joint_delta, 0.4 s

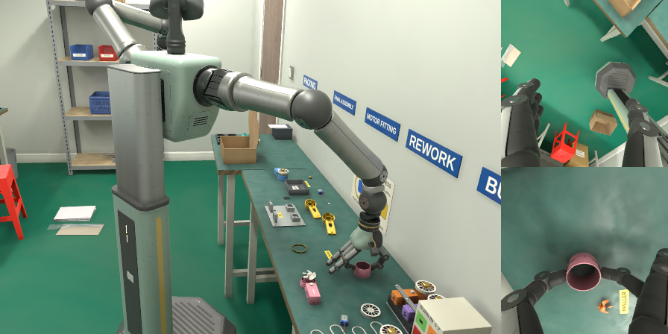R joints 59 99 -104 85 -45 8 -59, 229 -694 18, 0 0 -100, -74 67 -1, 44, tips 0 -33 128, 23 102 129, 0 29 131, -23 99 132. L joints 19 135 -16 129 -66 36 -146, 314 463 376, 0 0 -100, 0 -100 0, 126, tips 0 76 145, 23 -74 147, 0 -74 147, -23 -74 147. Torso joints 796. Base. Camera -759 -1164 727, 67 65 -35, 71 -71 4

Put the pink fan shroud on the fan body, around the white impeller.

R500500500500500500500483t500507500i500493506m500487495r500496503 L501500500500500500500500 B500500500
